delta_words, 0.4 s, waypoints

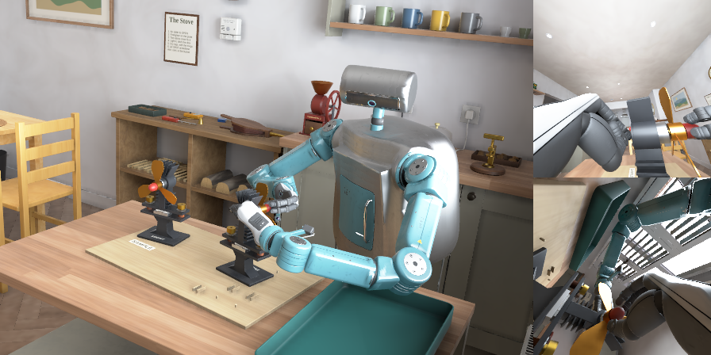R 42 523 1448, -68 1 -74, 71 -26 -66, 28, tips 15 25 124, 21 68 125, 4 68 125. L -29 520 1365, -37 38 85, 65 76 -5, 0, tips 21 -43 80, 18 -44 123, 6 -43 74. Base. Camera 707, 2 29 96, 100 -7 0

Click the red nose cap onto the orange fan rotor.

R right 6 down 1 away 7 close 5t500504500i500498500m501497500 L right 0 tipaway 0t500499500i499499500m500500500 B500500500
